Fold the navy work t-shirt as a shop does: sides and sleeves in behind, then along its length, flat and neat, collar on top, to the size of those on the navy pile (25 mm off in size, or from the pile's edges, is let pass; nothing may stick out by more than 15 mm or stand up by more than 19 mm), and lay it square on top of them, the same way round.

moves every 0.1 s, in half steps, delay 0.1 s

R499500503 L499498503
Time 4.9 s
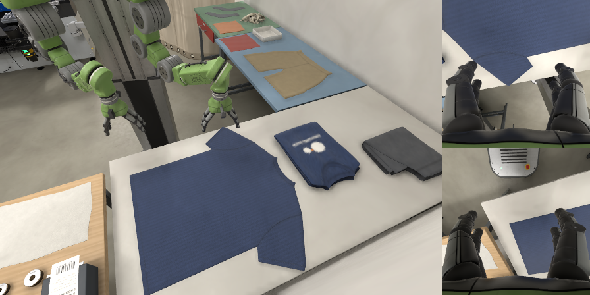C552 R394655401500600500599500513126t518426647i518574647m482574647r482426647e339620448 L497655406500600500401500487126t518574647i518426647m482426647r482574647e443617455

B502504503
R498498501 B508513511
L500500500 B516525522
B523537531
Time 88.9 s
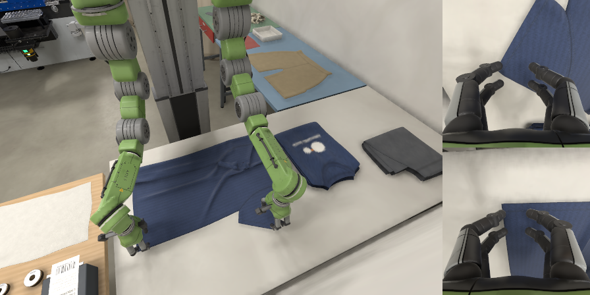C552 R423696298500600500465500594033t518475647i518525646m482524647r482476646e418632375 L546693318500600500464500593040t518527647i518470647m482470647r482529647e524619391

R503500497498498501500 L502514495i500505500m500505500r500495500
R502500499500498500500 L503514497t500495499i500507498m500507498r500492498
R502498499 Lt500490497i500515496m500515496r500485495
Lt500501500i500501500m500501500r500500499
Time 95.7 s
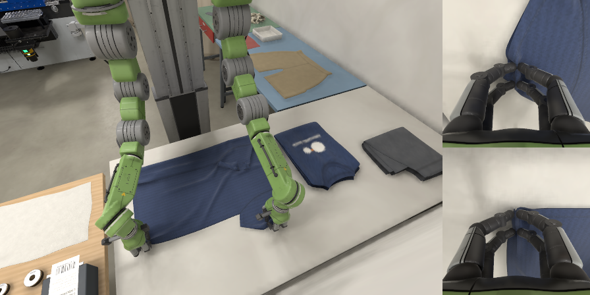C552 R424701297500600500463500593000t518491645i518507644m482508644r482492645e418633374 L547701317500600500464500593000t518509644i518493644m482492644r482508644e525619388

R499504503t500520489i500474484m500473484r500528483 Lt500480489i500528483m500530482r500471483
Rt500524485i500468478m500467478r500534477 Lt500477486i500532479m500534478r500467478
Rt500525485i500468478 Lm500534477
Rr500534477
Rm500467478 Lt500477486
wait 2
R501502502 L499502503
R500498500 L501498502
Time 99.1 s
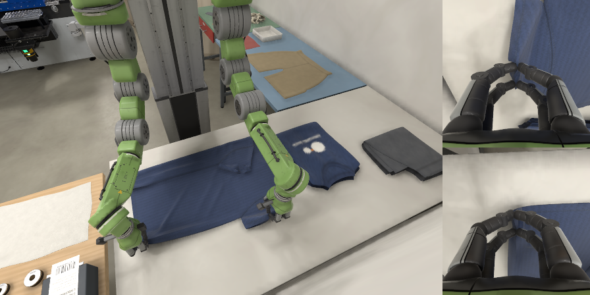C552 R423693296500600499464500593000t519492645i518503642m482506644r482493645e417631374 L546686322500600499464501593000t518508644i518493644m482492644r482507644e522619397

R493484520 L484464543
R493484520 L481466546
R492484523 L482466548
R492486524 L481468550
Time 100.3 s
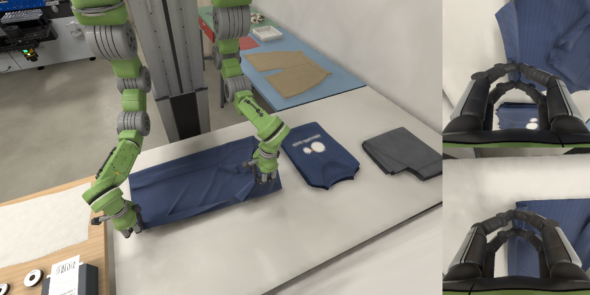C552 R418686309500600500464500593000t519492645i518503642m482506644r482493645e416632386 L535669351501600499464501593000t518508644i518493644m482492644r482507644e513620425

R493496516 L485492538
R495496515 L488496535
R497498514 L490496530
R497498510e500498504 L495498519e496508512
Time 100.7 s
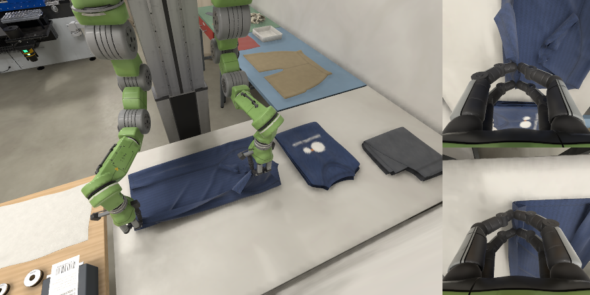C552 R417685312500600500464500593000t519492646i518503642m482506644r482493645e415632389 L532667358501600500464501593000t518508644i518493644m482492644r482507644e511620432

hold
hold
hold
hold
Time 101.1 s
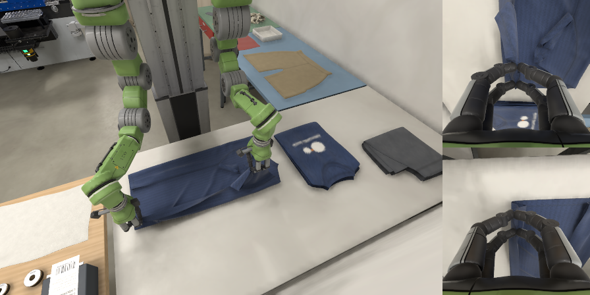C552 R417685313500600500464500593000t519492646i518503642m482506644r482493645e415632389 L532667359501600500464500593000t518508644i518493644m482492644r482507644e511621432

hold
hold
L500500504
hold
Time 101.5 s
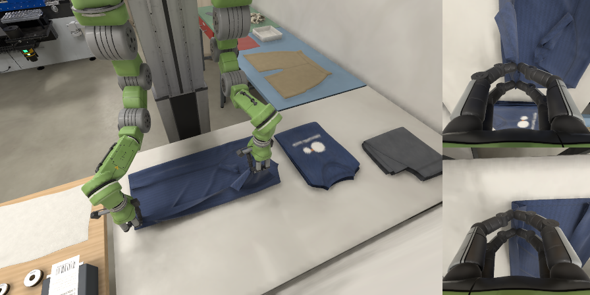C552 R417685313500600500464500593000t519492646i518503642m482506644r482493645e415632389 L532667360501600500464500593000t518508644i518493644m482492644r482507644e511621432

hold
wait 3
L500498500
R500498500 B499500500
R503498497 L501500497 B498500500
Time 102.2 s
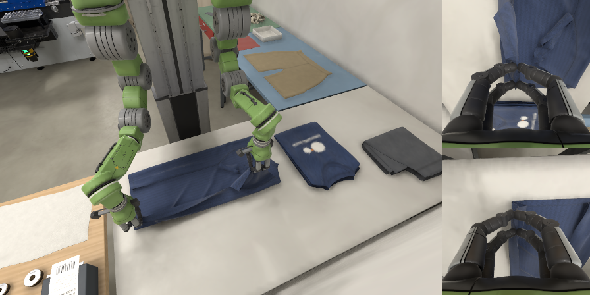C552 R417685313500600500464500593000t519492645i518503642m482506644r482493645e415632389 L532667359501600500464500593000t518508644i518493644m482492644r482507644e511621432

R504498494 L502500495 B496500500
R504498494 L504498494 B495500500
R503498492 L505498492 B493500500
R505498490 L506498489 B492500500
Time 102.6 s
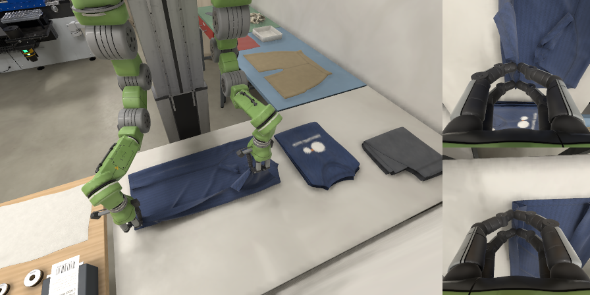C552 R417685312500600500464500593000t519492646i518503642m482506644r482493645e415632389 L532667359501600500464500593000t518508644i518493644m482492644r482507644e511621432

R507498484 L506498487 B491500499
R509498484 L507498484 B490500499
R507498480 L508500482 B489500500
R507500480 L509500479 B488500500
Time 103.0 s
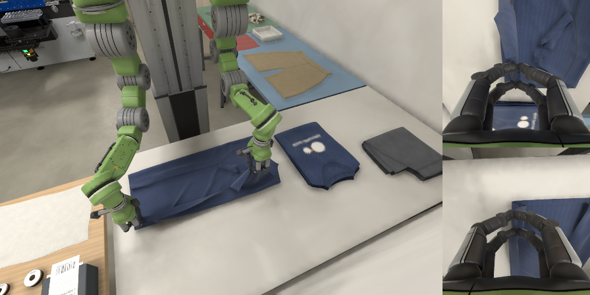C552 R417685313500600501464499593000t519492645i518503642m482506644r482493644e414631389 L532667359500600500464500593000t518508644i518493644m482492644r482507644e511620432

R508498477 L509498479 B487500500
R510498477 L510498477 B486500499
R512498476 L510498477498500501500 B486500499
R512498476 L511498474 B485500500
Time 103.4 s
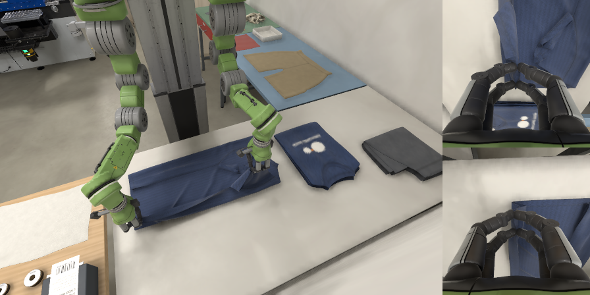C552 R416686313500600501464499593000t519492645i518503642m482506644r482493644e412630389 L532668359500600500464500593000t518508644i518493644m482492644r482507644e510620432

R513498473 L511498474 B484500500
R513498472 L511498472 B484500500
R512498470 L513498472 B484500499
R512498470 L513498472 B483500499
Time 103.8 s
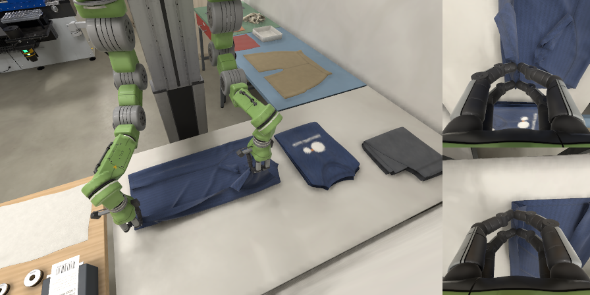C552 R417686312500600501464499593000t519492646i518503642m482506644r482493644e411628389 L532667359500600500464500593000t518508644i518493644m482492644r482507644e510618432

R512498470 L514498471 B482500499
R513496472 L513498472 B482500500
R514496471 L513498472 B483500500
R514498471 L513498472 B483501500
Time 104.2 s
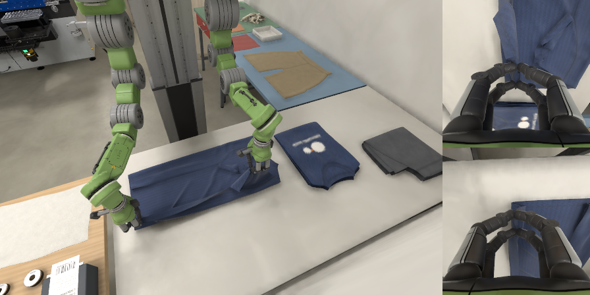C552 R416685313500600501464499593000t519492645i518503642m482506644r482493644e409626389 L532668359500600500464500593000t518508644i518493644m482492644r482507644e509617432

R514498469 L514498469 B483501499
R512498470 L514498471 B483500499
R513496472 L513498472 B483500499
R511498472 L509498473 B483500500
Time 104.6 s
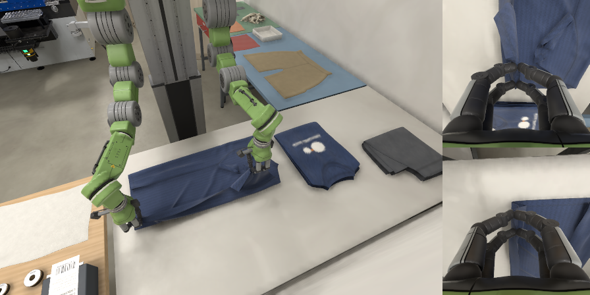C552 R417686312500600501465499594000t519492645i518503642m482506644r482493644e409623389 L532668359500600500465500593000t518508644i518493644m482492644r482507644e509615432

R511498474 L510498475 B484500500
R512496476 L510496477 B485500500
R512496476 L510498477 B486500499
R510498477 L511498479 B487500499
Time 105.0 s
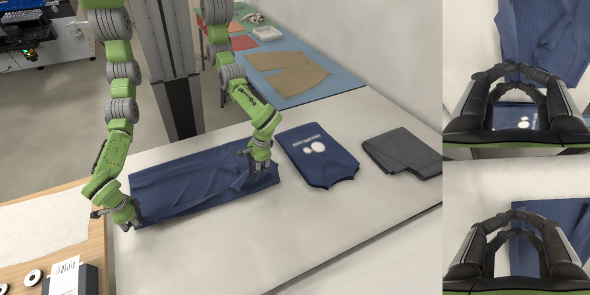C552 R416685313500600501465499594000t519492645i518503642m482506644r482493644e407619389 L532667359500600500465500594000t518508644i518493644m482492644r482507644e509612433

R507498480 L510498481 B488500500
R508498482 L508498482 B488500500
R509498484 L507498484 B489500500
R508496486 L508498486 B491500500
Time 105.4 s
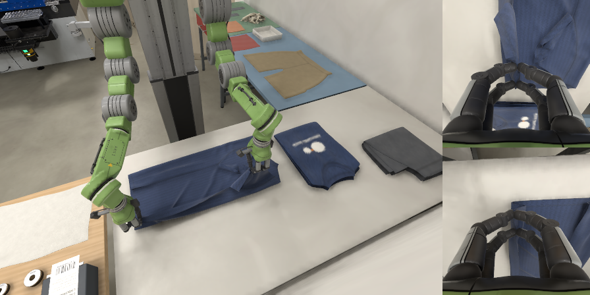C552 R416686313500600501465499594000t519492645i518503642m482506644r482493644e407615389 L532668359500600500465500594000t518508644i518493643m482492644r482507644e508610433

R504496488498498501500 L506498487 B492500500
R505498490 L505500490 B493500499
R505498492 L503498492 B494500499
R504498494 L504496494 B496500500
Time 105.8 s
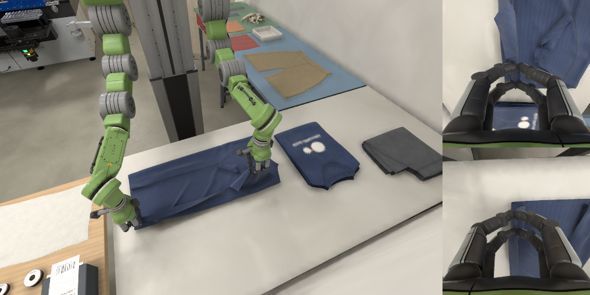C552 R416686313500600500464500593000t519492645i518503642m482506644r482493644e406613389 L532668359500600500465500594000t518508644i518493643m482492644r482507644e508609433

R501498497 L503498497 B497500500
hold
hold
hold
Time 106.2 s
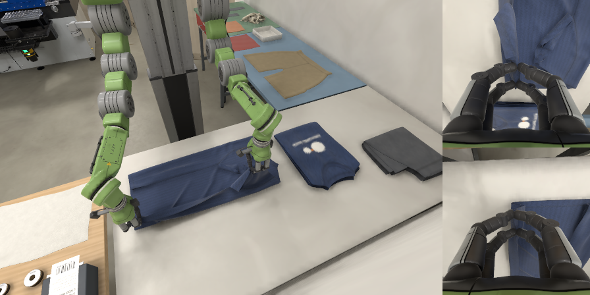C552 R416685313500600500464500593000t519492645i518503642m482506644r482493644e406612389 L532667359500600500465500594000t518508644i518493644m482492644r482507644e508608433

hold
hold
hold
hold
R499498509497500499500 L495500515497500499500
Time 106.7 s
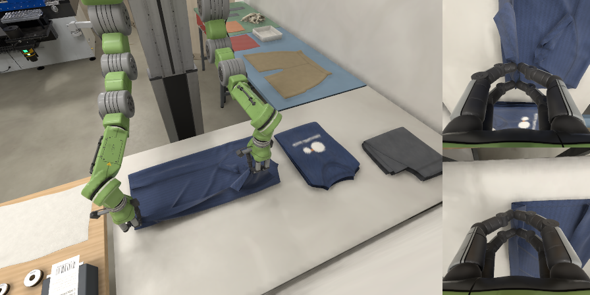C552 R416686313500600500464500593000t519492645i518503642m482506644r482493644e406612389 L532667359500600500465500594000t518508644i518493643m482492644r482507644e508608433

R497500514495500498500 L489504528495500498500
R494500517490500497500 L486508540492500497500
R493498520490500495500 L484506543490500497500
R493500522490500495500 L485508544490500497500
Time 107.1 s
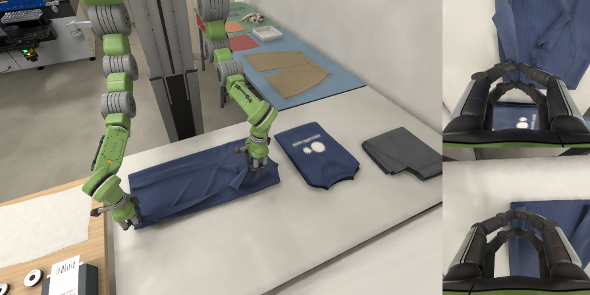C552 R415686315501600495464505593000t519492645i518503642m482506644r482493645e405619396 L530669364502600495465505594000t518508644i518493643m482492644r482507644e505615443

R493502520490500495500 L483512545490500497500
R493504520488500496500 L484516547490500495500
R493504522487500494500 L483516550490498495500
R494506524487500494500i500470480m500470479 L481516550488498496500
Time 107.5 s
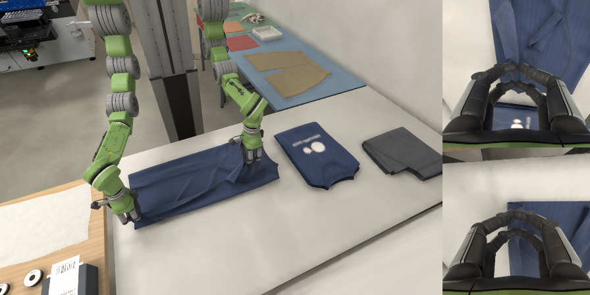C552 R414686318504599488464513593000t519492645i518503642m482503643r482496643e403624402 L527671372505599488465513593000t518508644i518493644m482492644r482507644e501620453

R493506522485500495500 L481518550488500496500
R493506522485500495500 L483522550487500494500
R493508520484500493500 L484524547487500494500m500535477
R493508520484500493500 L483526545487500494500
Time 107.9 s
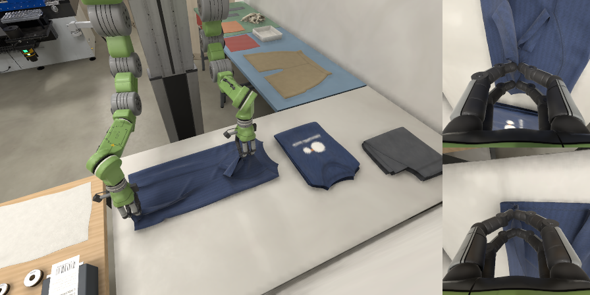C552 R413688322509597477465525590000t519492646i518503643m482504643r482495644e401632415 L523675384509597478465524591000t518508644i518493644m482492645r482507644e495629473

R495510519484500493500 L484526541487500494500
R494508517485500495500r500533477 L485526538487500494500
R494508517485500495500 L486528536485500495500
R495508515485500495500 L487528533487500494500
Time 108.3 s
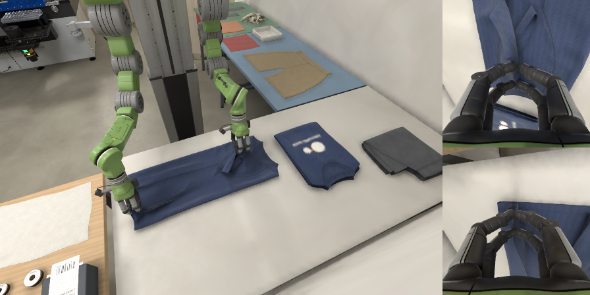C552 R412690325512594468466535587000t519492645i518503643m482504643r482495644e399636423 L520680391512594470466533588000t518508644i518493644m482492645r482507644e492632483

R497510514487500494500 L490526530488500496500
R496510512487500494500t500526484 L491526527488500496500
R495512510487500494500e495522532 L492526524488500496500e492504529
R498512507490500495500e498514518 L494522517490500495500e492512535
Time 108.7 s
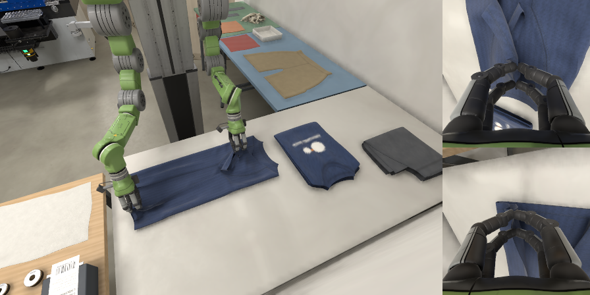C552 R411692328516590459468544584000t519492646i518503643m482504643r482495644e398640431 L517686396515591461467542585000t518508644i518493644m482492645r482507644e489635495

R498508507492500497500 L495520515492500497500
R498504507493500498500 L494516513492500497500
R498504507494500500500i500470479 L495514510493500498500
R500500506494500500500 L497514510495500498500
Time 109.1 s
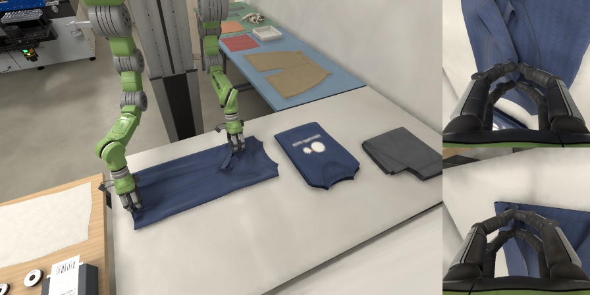C552 R410694329518586453469550580000t519492646i518503643m482504643r482495644e398646436 L516690400518588455469548582000t518508644i518493644m482492645r482507644e487637503

R500494506 L498508507
L498502505497500499500
hold
L501500502
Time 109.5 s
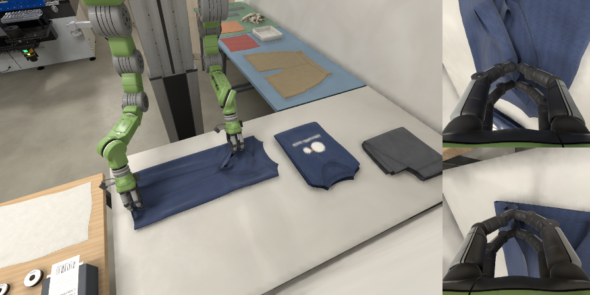C552 R410693330518585451469552579000t519492645i518503643m482504643r482495644e398648437 L516692400518586453469550581000t518508644i518493644m482492645r482507644e487637505

hold
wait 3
Rt500524485i500472481m500471480r500531479 Lt500478487i500531480m500533478r500469480
Rt500515492i500483491m500482490r500520489 L499498503t500486494i500520490m500522488r500480490
Rt500502499i500501501m500499500r500502499 Lt500499500i500503500m500505498r500497500
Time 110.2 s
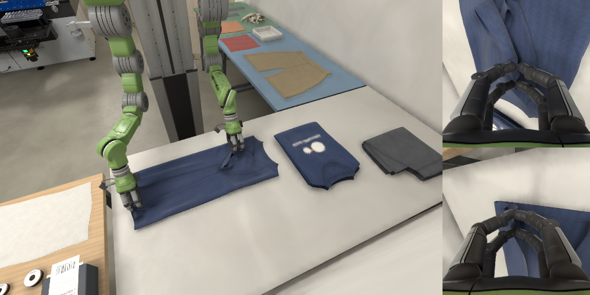C552 R410693329518585451469552579000t519492645i518503643m482504643r482495644e398648437 L516692400518586453469550581000t518508644i518493644m482491645r482507644e487637505

Rt500495501i500510504m500509503r500492502 Lt500505502i500494502m500495501r500507502
R501498502500500500500t500495501i500511504m500509503 Lt500506502i500492503r500508503
Rt500495500i500511503 Lt500506502i500491503m500494502r500508503
Rt500498500i500505501 Lt500502501i500496501m500497501r500504501
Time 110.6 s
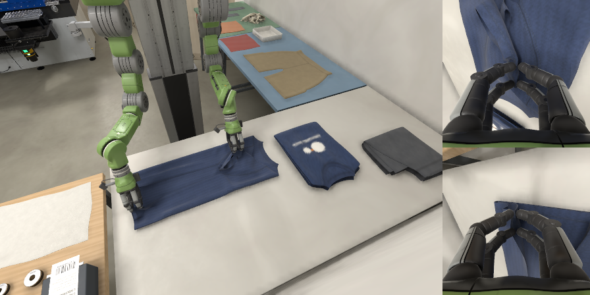C552 R411693330518585451469552580009t519487647i518512646m482511646r482489646e398648437 L516692400518586453469550581009t518513646i518488646m482488646r482512646e487637505

Ri500501500 Lr500501500
Rt500499500i500501499m500503500r500497500 Lt500501500i500499500m500498500r500501500
R499496503t500498500i500501500 L501496502i500498500r500501500
Rt500496500i500504500m500505500r500495500 L499496503t500504500i500496500m500496500r500503500
R499496503t500496500 L499496503i500496500m500496500r500504500
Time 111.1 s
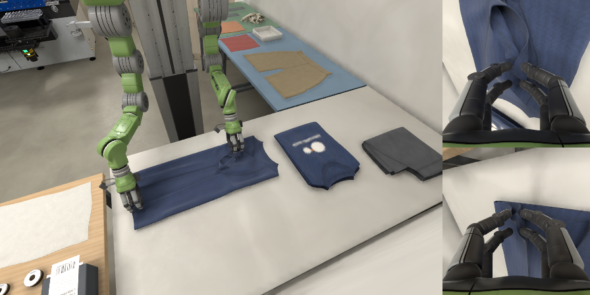C552 R411693330518585451469552580015t519484646i518515646m482515647r482485646e398648437 L516691400518586453469550581015t518515647i518484647m482485647r482515647e487637505

R499496503t500496500i500504500m500504500r500495500 L500496504
R499494503t500496500i500504500m500504500r500495500 Lt500504500i500495500m500495500r500505500
Rt500496500i500504500m500504500 L499496503i500497500m500497500r500503500
R500496504t500496500i500505500m500505500r500495500 L499494503t500506500i500495500m500495500r500505500
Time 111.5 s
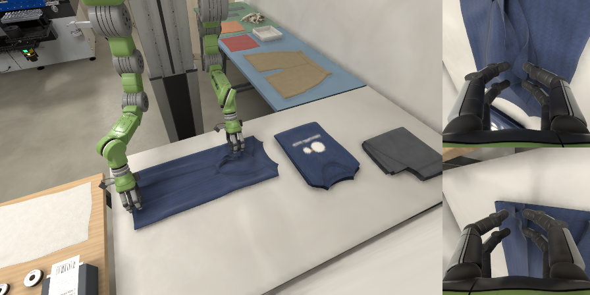C552 R410692330518585451469552579025t519479646i518520647m482520647r482479646e398647437 L516691401518586453469550581024t518520647i518480647m482480647r482520647e486636505

R500496504t500496500i500504500m500504500 Lt500502500i500498500m500498500r500503500
Rt500497500i500504500m500504500r500496500 L501496502t500504500i500496500m500496500r500505500
Rt500498500 Li500497500m500497500
R501498502
